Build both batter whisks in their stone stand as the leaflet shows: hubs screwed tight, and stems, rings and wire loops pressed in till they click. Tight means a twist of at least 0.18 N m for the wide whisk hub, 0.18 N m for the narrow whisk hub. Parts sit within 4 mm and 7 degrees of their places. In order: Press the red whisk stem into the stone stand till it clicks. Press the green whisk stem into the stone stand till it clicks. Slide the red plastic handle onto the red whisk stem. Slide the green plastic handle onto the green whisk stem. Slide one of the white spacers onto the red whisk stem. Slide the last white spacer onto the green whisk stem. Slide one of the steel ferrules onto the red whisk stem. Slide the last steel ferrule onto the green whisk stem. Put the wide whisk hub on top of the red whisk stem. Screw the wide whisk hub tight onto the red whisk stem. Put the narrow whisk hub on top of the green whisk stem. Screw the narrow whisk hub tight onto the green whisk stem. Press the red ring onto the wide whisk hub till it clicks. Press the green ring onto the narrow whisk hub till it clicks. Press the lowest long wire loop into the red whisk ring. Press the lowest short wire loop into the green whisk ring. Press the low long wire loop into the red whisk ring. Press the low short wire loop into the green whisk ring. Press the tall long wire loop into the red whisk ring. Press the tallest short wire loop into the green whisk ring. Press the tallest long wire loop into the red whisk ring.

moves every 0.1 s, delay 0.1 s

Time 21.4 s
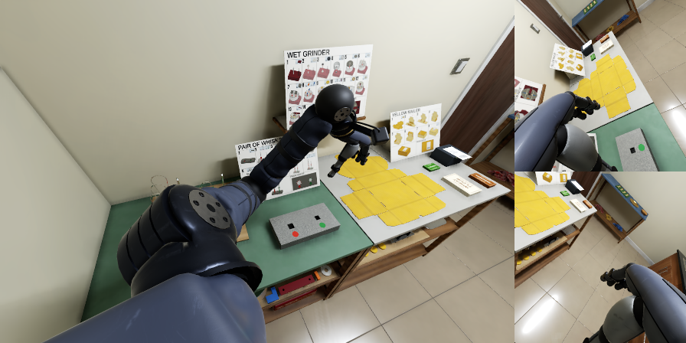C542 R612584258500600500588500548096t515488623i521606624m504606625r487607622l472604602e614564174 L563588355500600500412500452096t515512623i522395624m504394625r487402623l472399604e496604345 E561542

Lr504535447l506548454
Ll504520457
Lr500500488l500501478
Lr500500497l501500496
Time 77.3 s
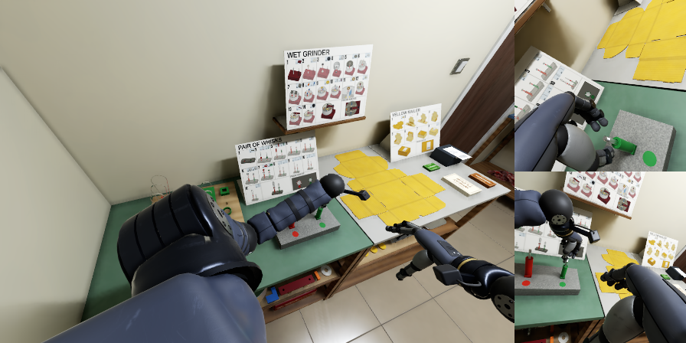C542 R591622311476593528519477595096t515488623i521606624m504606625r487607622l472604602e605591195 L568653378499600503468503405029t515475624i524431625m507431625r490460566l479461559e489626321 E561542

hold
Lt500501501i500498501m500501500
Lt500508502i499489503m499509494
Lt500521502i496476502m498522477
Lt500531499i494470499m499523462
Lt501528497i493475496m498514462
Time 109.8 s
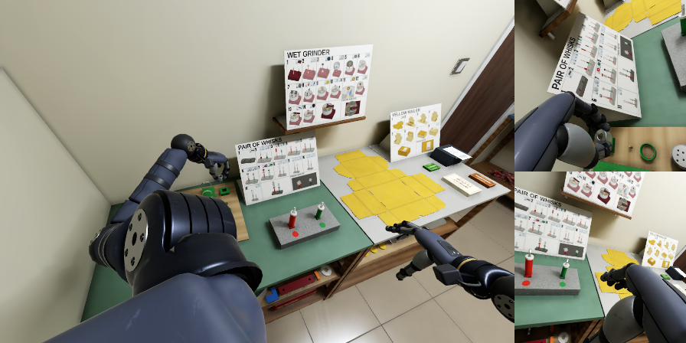C542 R591622311476593527519477595096t515488623i521606624m504606625r487607622l472604602e605591195 L466634393500600500428500430013t515468625i524441625m506438625r490457556l478458551e419606306 E561542

L551494482500518499500
L551494482500518499500
L550495482500518500500
L550495481499517500500
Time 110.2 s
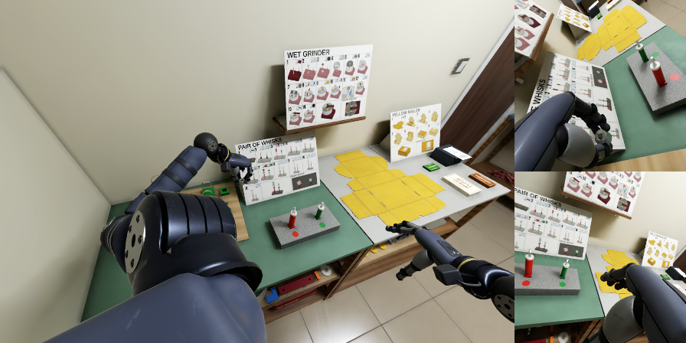C542 R591622311476593528519477595096t515488623i521606624m504606625r487607622l472604602e605591194 L489632385500600500412500453013t515468625i524441625m506438625r490457556l478458551e421606313 E561542

L550495481499516499500
L550495482500516499500
L550497482500516499500
L550500482500514499500
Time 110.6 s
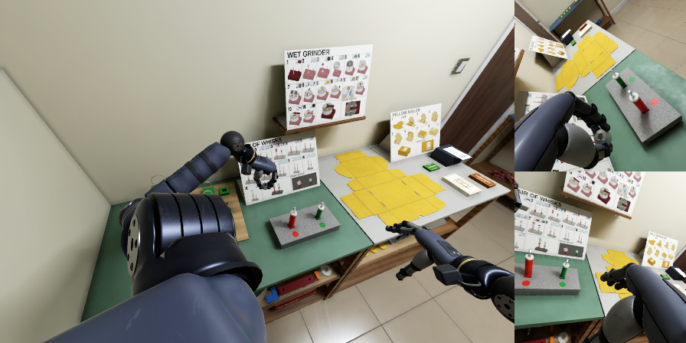C542 R591622311476593527519477595096t515488623i521606624m504606625r487607622l472604602e605591194 L511630376500600500403500476013t515468625i524441625m506438625r490457556l478458551e427603324 E561542

L551504482500513499500
L547512483500512499500
L539523486500511499500
L526528490500508499500
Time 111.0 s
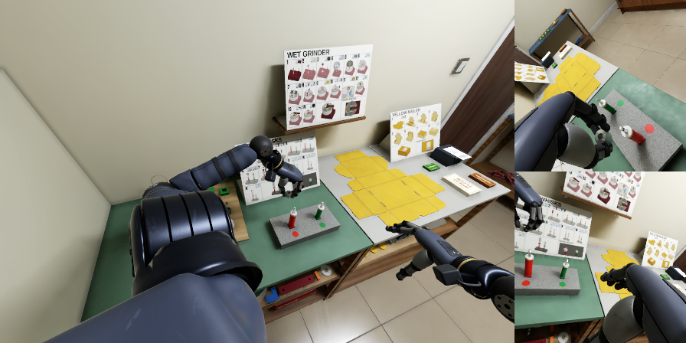C542 R591622311476593527519477595096t515488623i521606624m504606625r487607622l472604602e605591194 L531634369500600500400500496013t515468625i524441625m506438625r490457556l478458551e436601336 E561542

L512528496
L503521499500501499500
L500510500
hold
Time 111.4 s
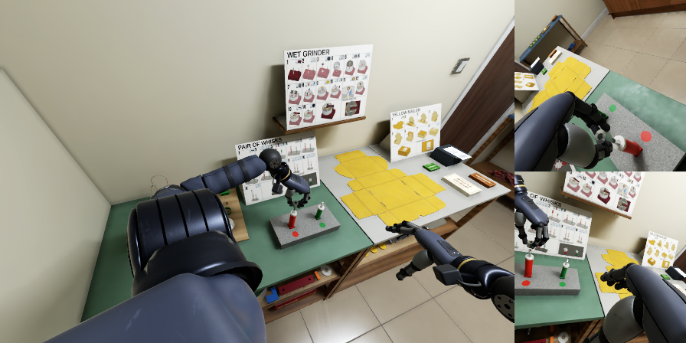C542 R591622311476593527519477595096t515488623i521606624m504606625r487607622l472604602e605591194 L536644367500600500400500502013t515468625i524441625m506438625r490457556l478458551e442604336 E561542

hold
hold
L500501499502500500500
L500503498503500499500
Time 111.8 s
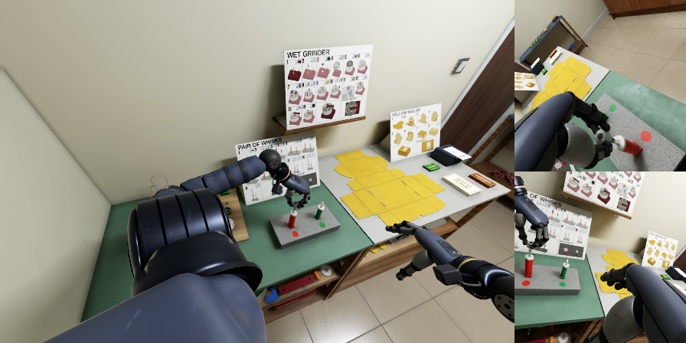C542 R591622311476593528519477595096t515488623i521606624m504606625r487607622l472604602e605591194 L536644367500600500400500501013t515468625i524441625m506438625r490457556l478458551e442604336 E561542

L500504498
L500505499
L500506499
L500507500
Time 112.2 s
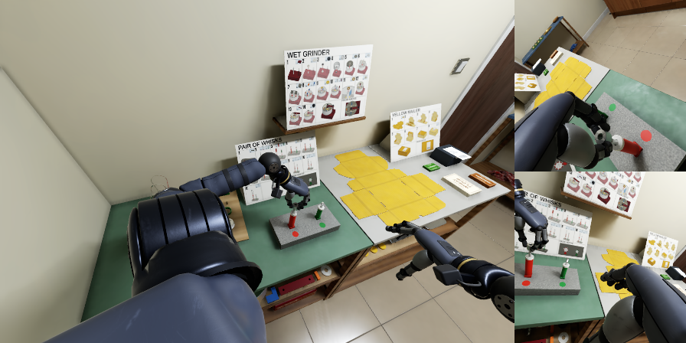C542 R591622311476593528519477595096t515488623i521606624m504606625r487607622l472604602e605591195 L537646367501600502400501502013t515468625i524441625m506438625r490457556l478458551e441605335 E561542

L500509500
L500511500
L500511499
L499511500
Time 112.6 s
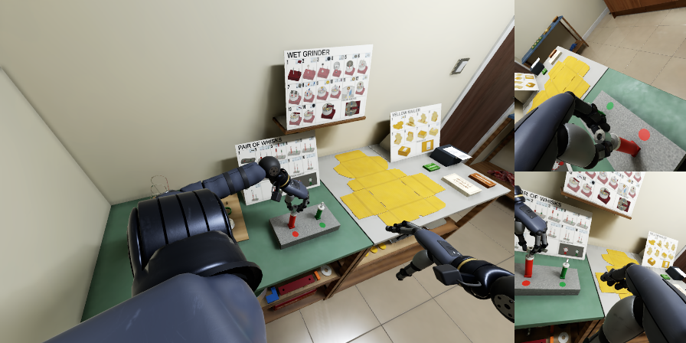C542 R591622311476593528519477595096t515488623i521606624m504606625r487607622l472604602e605591195 L537650367501600502400501502013t516468625i524442625m506438625r490457556l478458551e441607334 E561542

L500509500
L500506500
L500503500
hold
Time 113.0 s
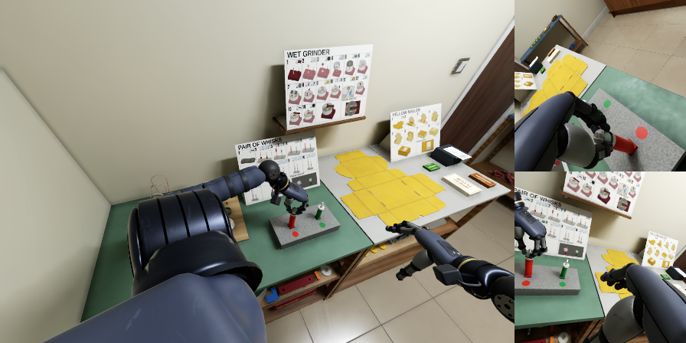C542 R591622310476593527519477595096t515488623i521606624m504606625r487607622l472604602e605591194 L536654367501600502400501502013t516468625i524442625m506438625r490457556l478458551e442608332 E561542

hold
Lt500491497i500503499
Lt500493498m500504498
Lt500498500i500501500m500501500
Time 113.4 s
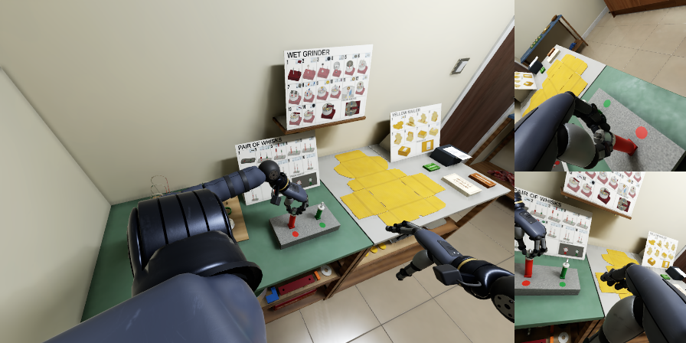C542 R591622311476593528519477595096t515488623i521606624m504606625r487607622l472604602e605591194 L536654367501600502400501502013t516468624i524442625m506438625r490457556l478458551e442608333 E561542

Lt500501500i500499500m500499500
Lt500502500i499498500m500498500
Lt500503500i500496500m500496500
Lt500504500i500495500m500495500
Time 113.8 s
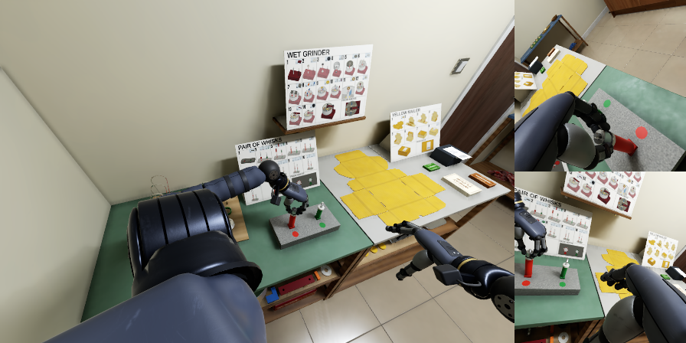C542 R591622311476593528519477595096t515488623i521606624m504606625r487607622l472604602e605591194 L536654367501600502400501502017t515470625i524440625m506437625r490457556l478458551e442608333 E561542

Lt500506500i500491500m500494500r500502504l500502504
Lr500501504l500501503
Lr500502507l501502506
Lr500500504l501501504
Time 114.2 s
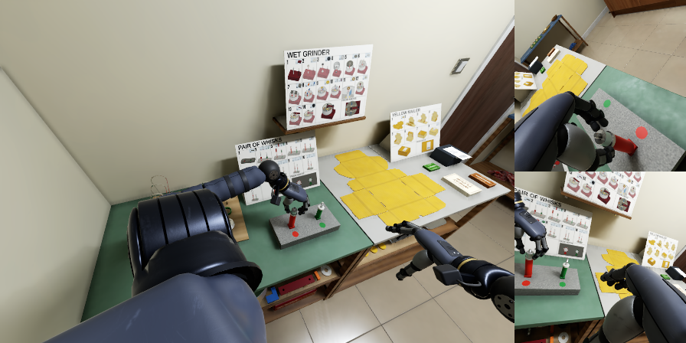C542 R591622311476593528519477595096t515488623i521606624m504606625r487607622l472604602e605591194 L536654367501600502400501502030t515476625i524431625m506430625r490458559l478460554e442608333 E561542

Lr500500504l500500503
Lr500500502l500500502
L500497500r500500502
L499486500500499500500
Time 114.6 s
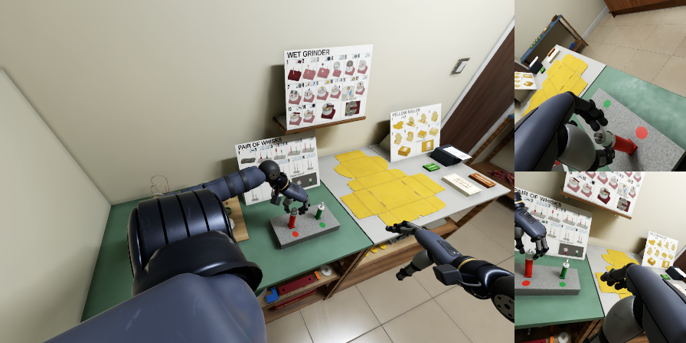C542 R591622311476593528519477595096t515488623i521606624m504606625r487607622l472604602e605591194 L536654367501600502400501502031t515477625i524431625m506430625r490459564l478460558e442608333 E561542

L496474500500498500500r500500501l501500501
L482469503500494500500r500501501e485491498
L466471506500490501500e475492488
L455480508499487500500r500501501
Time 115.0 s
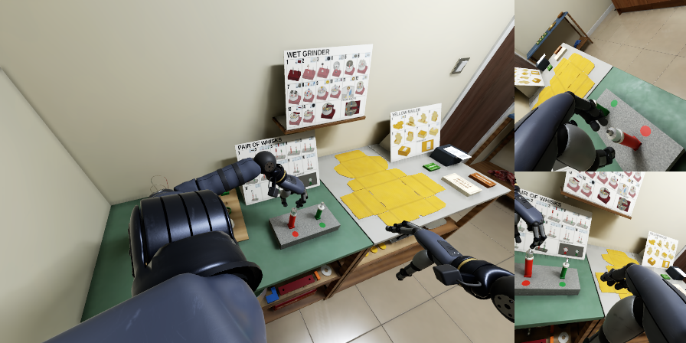C542 R590622311476593527519477595096t515488623i521606624m504606625r487607622l472604602e605590194 L531643368501600503400501495031t515477625i524430625m506430625r490459565l479461559e438605333 E561542

L449489510499485500500
L447497511499484501500
L447500511500483501500
L448503510500482501500
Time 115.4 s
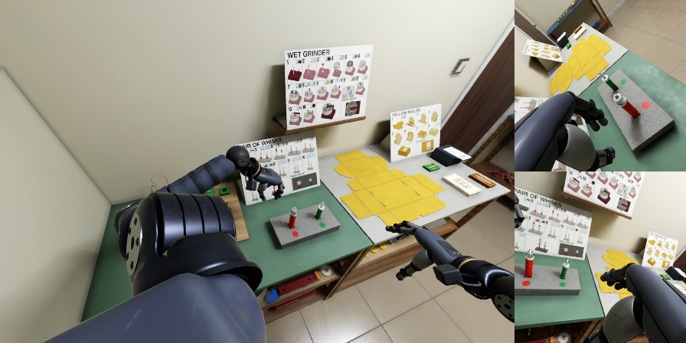C542 R591622311476593528519477595096t515488623i521606624m504606625r487607622l472604602e605591194 L510638372501600502404501473031t515477625i524431625m506430625r490460566l479461559e425604321 E561542

L448504510500482501500
L449505510500482501500
L450505510499482500500
L451505509499482500500
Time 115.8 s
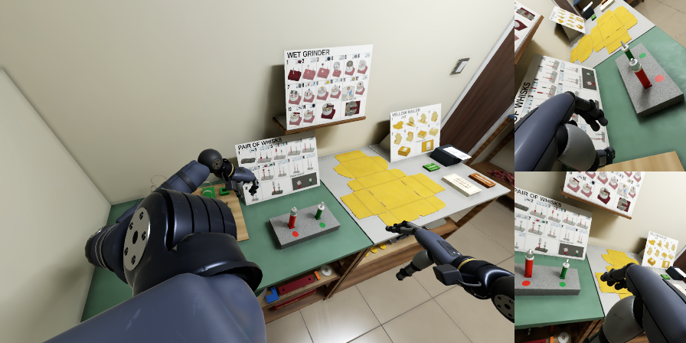C542 R591622311476593528519477595096t515488623i521606624m504606625r487607622l472604602e605591195 L487640376500600502415501448031t515477625i524431625m506430625r490460566l479461559e418605305 E561542

L452505509500481501500
L452505509500481501500
L451505509500482500500
L451507510500482500500
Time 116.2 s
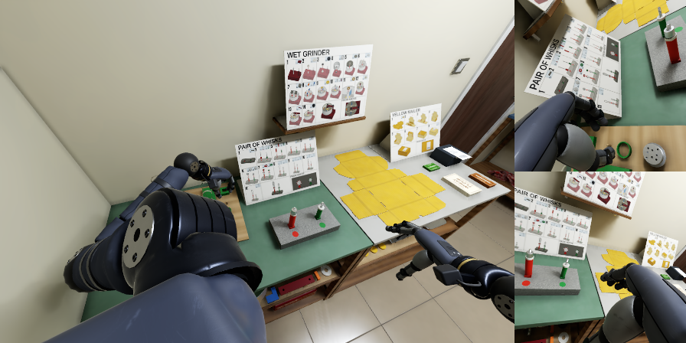C542 R591622311476593528519477595096t515488623i521606624m504606625r487607622l472604602e605591195 L466642380500600501433501426031t515477625i524431625m506430625r490460566l479461559e414606294 E561542

L451511510500482500500
L452516510499482501500
L453521509499483501500
L457527509500484500500
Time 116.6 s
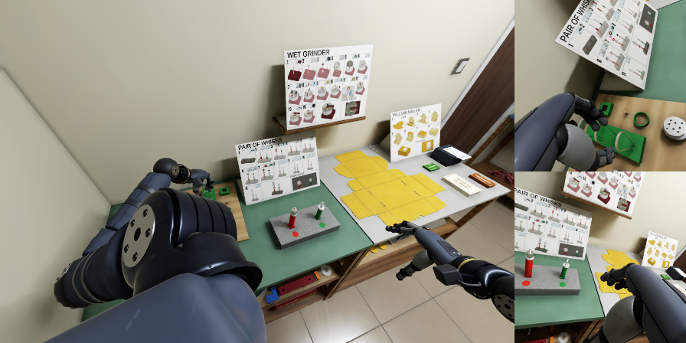C542 R591622311476593528519477595096t515488623i521606624m504606625r487607622l472604602e605591195 L444648385500600500456500410031t515477625i524431625m506430625r490460566l479461559e414607288 E561542

L462534507500484500500
L471542505500485501500
L481546504501488501500
L491543502501491500500
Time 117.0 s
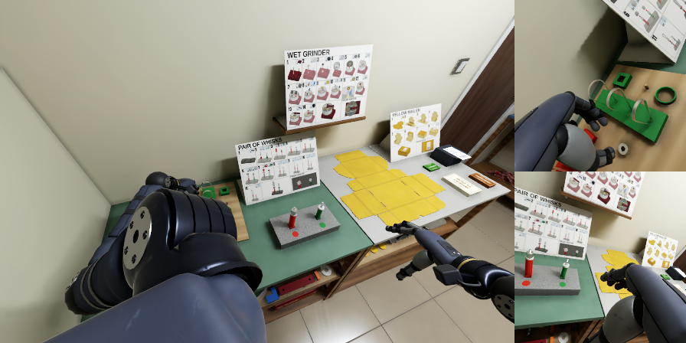C542 R591622311476593528519477595096t515488623i521606624m504606625r487607622l472604602e605591195 L429664388500600499477500403031t515477625i524431625m506430625r490460566l479461559e418611286 E561542

L498534500500495500500
L501519500500498501500
hold
hold
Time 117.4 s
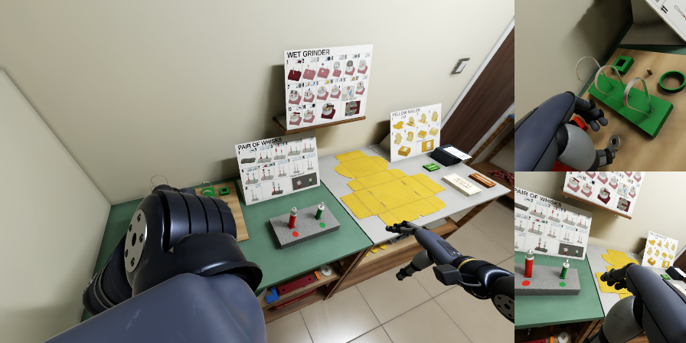C542 R591622310476593527519477595096t515488623i521606624m504606625r487607622l472604602e605591194 L427676388500600500484500401031t515477625i524431625m506430625r490460566l479461559e423616286 E561542

hold
L500512500
L500524500
L500524500
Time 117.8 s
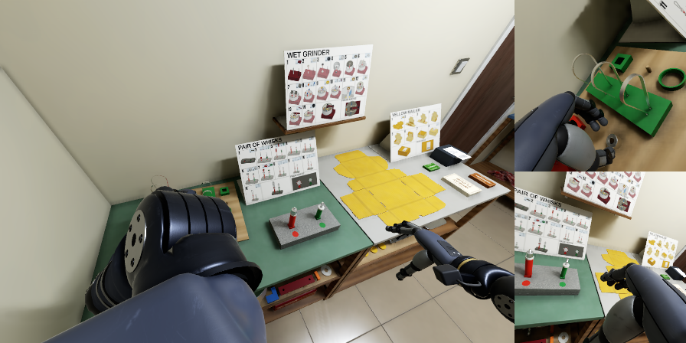C542 R591622311476593528519477595096t515488623i521606624m504606625r487607622l472604602e605591195 L427679388500600500484500401031t515477625i524431625m506430625r490460566l479461559e424616286 E561542

L500517500
L500508499
hold
hold
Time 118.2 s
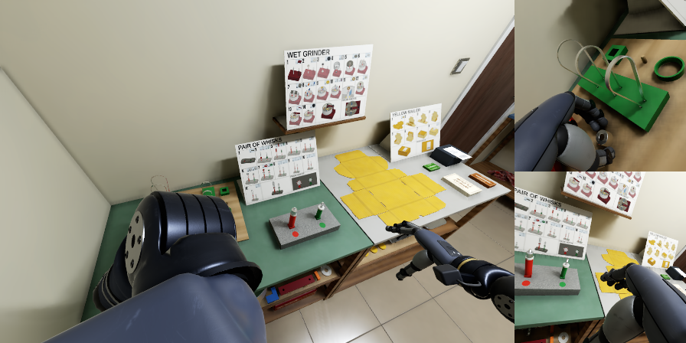C542 R591622311476593527519477595096t515488623i521606624m504606625r487607622l472604602e605591194 L427685388500600500484500401031t515477625i524431625m506430625r490460566l479461559e426618287 E561542

L500500500
Lt500495500i500503500m500504500
Lt500494500i500504500m500505500
Lt500494500i500504500m500505500
Lt500494500i500504500m500505500
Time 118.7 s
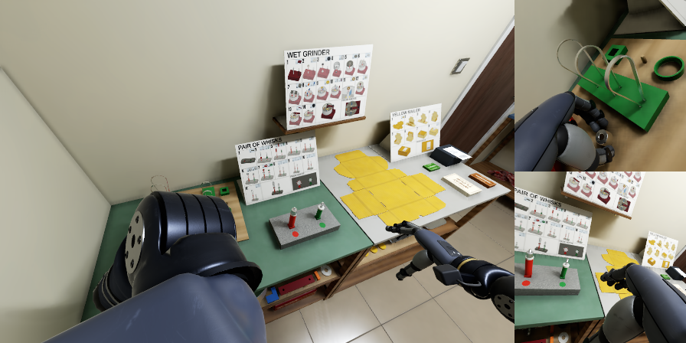C542 R591622311476593527519477595096t515488623i521606624m504606625r487607622l472604602e605591194 L427686388500600500484500401025t515473625i524433625m506433625r490460566l479461559e426618287 E561542

Lt500495500i500504500m500505500
Lt500495500i500504500m500505500
Lt500499499i500504500m500500499
Lt500497499i500501500m500501499
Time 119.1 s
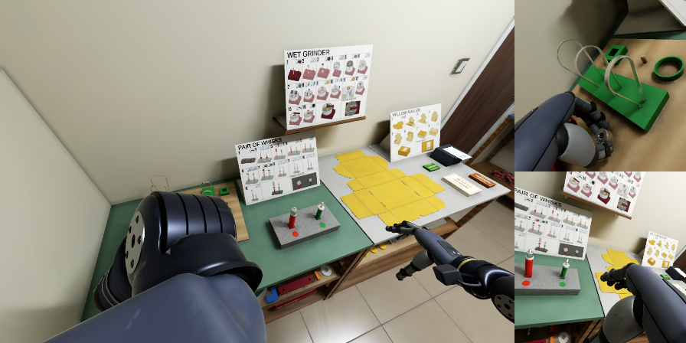C542 R591622311476593528519477595096t515488623i521606624m504606625r487607622l472604602e605591195 L427685388500600500484500401016t515469625i524437625m506438626r490460566l479461559e426618287 E561542

Lt500492498i500501500m500503499r500500499
Lt500490498i499502499m500505499r500500497l500500497
L500498500t500492498m500504499
L500488500500501500500t500494498r500500497
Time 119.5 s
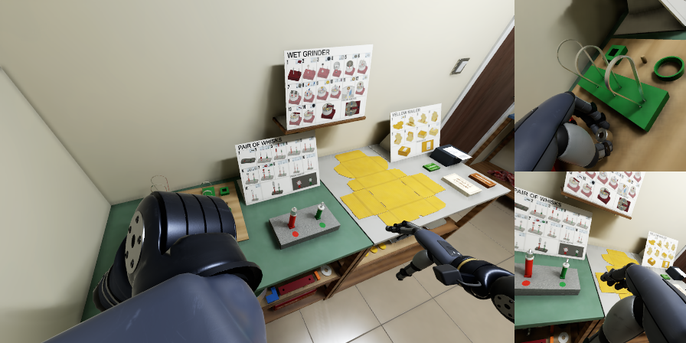C542 R591622311476593528519477595096t515488623i521606624m504606625r487607622l472604602e605591194 L427685388500600500484500401014t516467625i524437626m506438626r490460565l479461559e426618287 E561542

L501476500500502500500m500505498r500500497l501500498e494495496
L503462500500504500500l501499498e489491495
L505452499500506500500e484486496
L510448499500508500500t500493498r500499498l500499498
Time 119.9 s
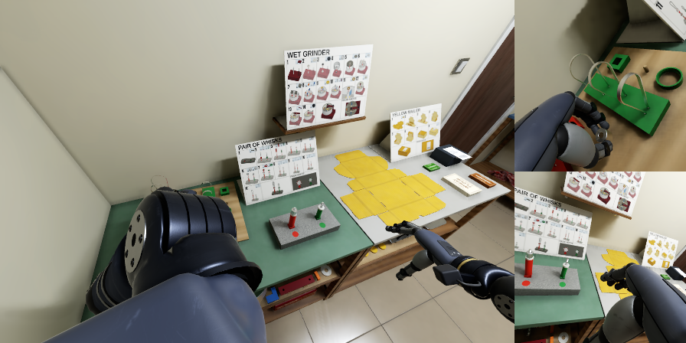C542 R591622311476593527519477595096t515488623i521606624m504606625r487607622l472604602e605591194 L428676388500600500481500402014t516467624i523438625m506438625r490460561l479460555e423616286 E561542

L516448499500509499500t500492498i500503499r500499498
L524451498500509499500t500491498i500504499r500499498l500500498
L530456498500510500500m500505498r500499498l500499498
L538462498499511500500r500499498
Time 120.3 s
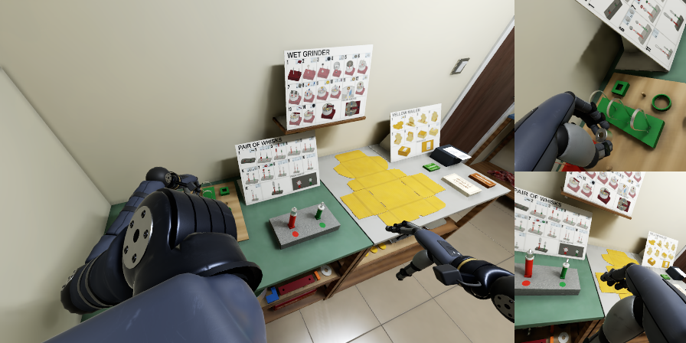C542 R591622311476593528519477595096t515488623i521606624m504606625r487607622l472604602e605591194 L435653387500600501468501405014t516467624i524438625m506438625r490459559l479459553e416609286 E561542

L544469497499511500500r500499498
L549477497500511500500l500500499
L552484497500511499500
L554490496500512499500r499499499
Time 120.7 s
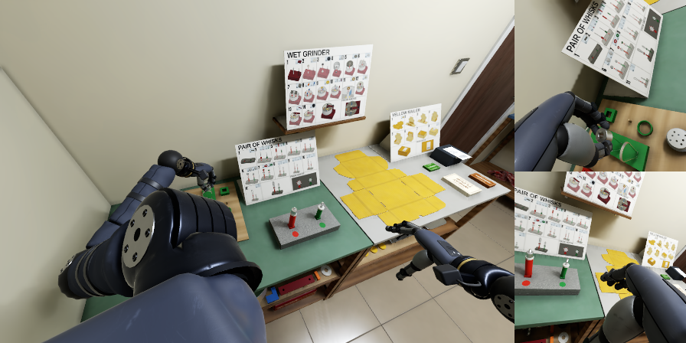C542 R591622311476593528519477595096t515488623i521606624m504606625r487607622l472604602e605591195 L454639386499600500453500412014t516467625i524438625m506438625r490458557l478458552e414606292 E561542

L555494496500512500500
L555496496500512500500
L555496496500512499500
L555496496500512499500
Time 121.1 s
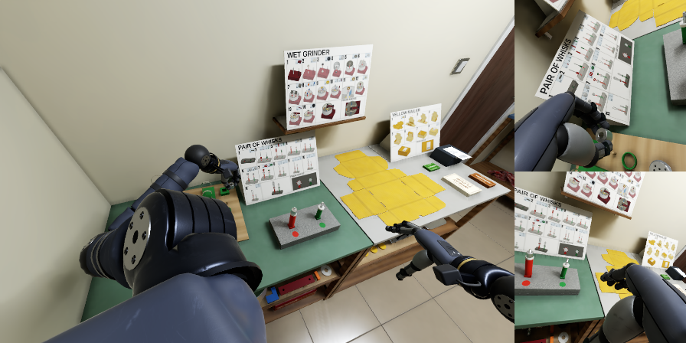C542 R591622311476593528519477595096t515488623i521606624m504606625r487607622l472604602e605591195 L478636384500600500438500422014t516467625i524438625m506438625r490457556l478459551e418606303 E561542

L556497496500512500500
L556497496500512500500
L555497496500512499500
L555496496500512499500
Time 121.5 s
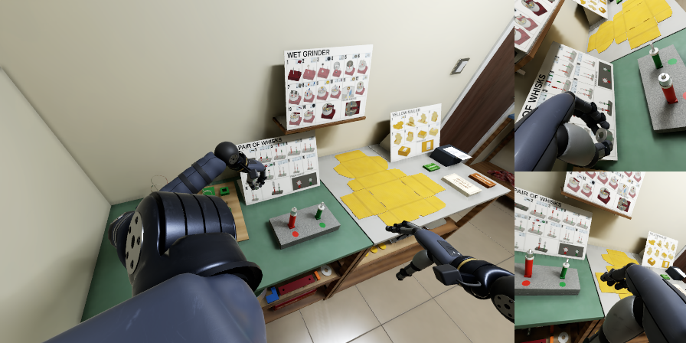C542 R591622311476593528519477595096t515488623i521606624m504606625r487607622l472604602e605591194 L502635382499600500425500434014t516467625i524438625m506438625r489457556l478459551e425606318 E561542

L555496496500512499500
L555497496500511499500
L555498496500510499500
L556499497500510499500
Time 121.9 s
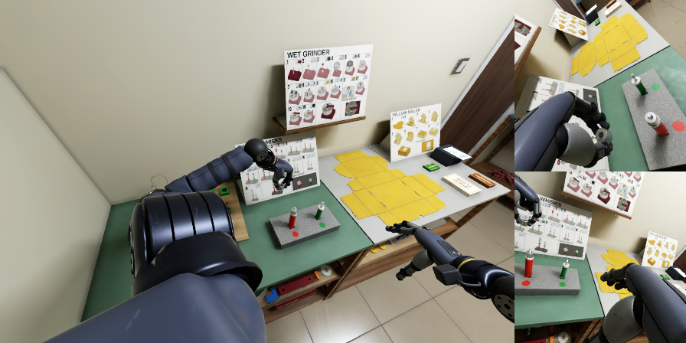C542 R591622311476593527519477595096t515488623i521606624m504606625r487607622l472604602e605591194 L526634381500600500414500449014t516467625i524438625m506438625r489457556l478459551e436603333 E561542

L556500497500510499500
L556504496500509499500
L554509495500509499500
L548519496500508499500
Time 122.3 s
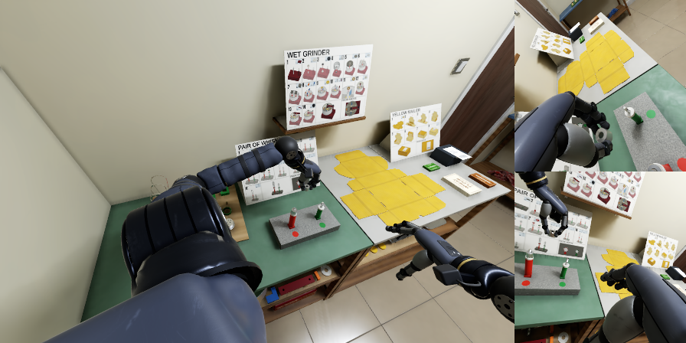C542 R591622311476593527519477595096t515488623i521606624m504606625r487607622l472604602e605591194 L550634379499600500408499462014t516467625i524438625m506438625r489457556l478459551e455602344 E561542

L539527496500507498500
L523530497
L508527498500502499500
L501517499
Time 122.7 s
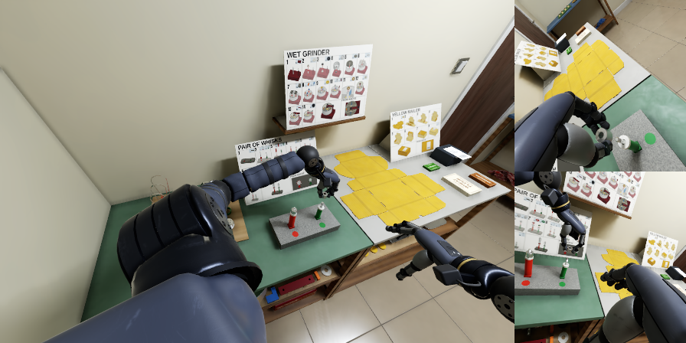C542 R590622311476593527519477595096t515488623i521606624m504606625r487607622l472604602e605591194 L566644378500600500404500471014t516467625i524438625m506438625r489457556l478459551e470608344 E561542

hold
hold
hold
hold
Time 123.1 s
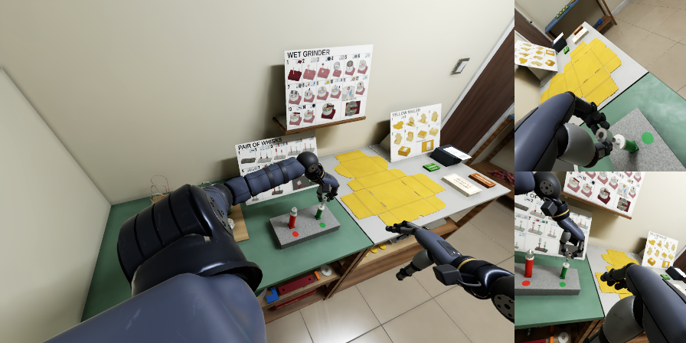C542 R591622311476593528519477595096t515488623i521606624m504606625r487607622l472604602e605591194 L567649378500600500404500472014t516467625i524438625m506438625r489457556l478459551e471609342 E561542

L499502499
L499504498
L499505499
L500505500
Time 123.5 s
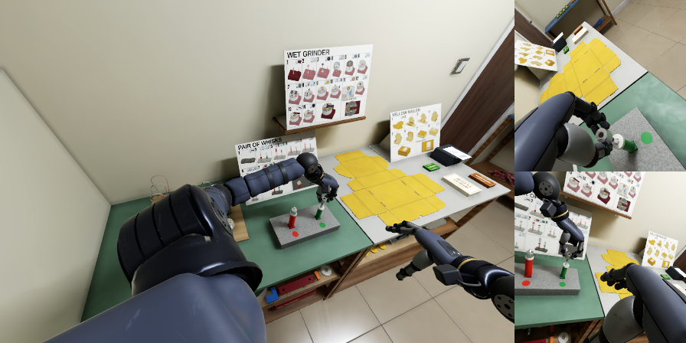C542 R591622311476593528519477595096t515488623i521606624m504606625r487607622l472604602e605591194 L567650378500600500404500472014t516467625i524438625m506438625r489457556l478459551e470610342 E561542

L500505500
L500506500
L500509500
L500512499
